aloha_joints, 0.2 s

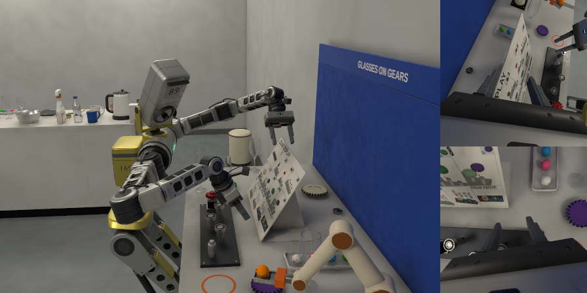R joints 101 98 -87 134 -93 73 23, 368 -337 146, 48 13 -87, 27 -96 1, 52. L joints 106 10 -78 55 -63 78 -33, 546 -63 307, 9 -64 -76, -99 -13 0, 60. Torso joints 338. Base. Camera 281 -1529 769, 1 95 -31, 100 -2 -2
[1.857, 0.171, -1.355, 0.954, -1.100, 1.356, -0.573, 0.54, 1.762, 1.703, -1.518, 2.342, -1.621, 1.275, 0.393, 0.47, 0.338, 0.000, 0.000, 0.000]

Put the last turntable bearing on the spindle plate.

[1.829, 0.084, -1.327, 0.786, -1.073, 1.398, -0.738, 0.54, 1.762, 1.704, -1.518, 2.342, -1.620, 1.275, 0.392, 0.47, 0.338, 0.000, 0.000, 0.000]
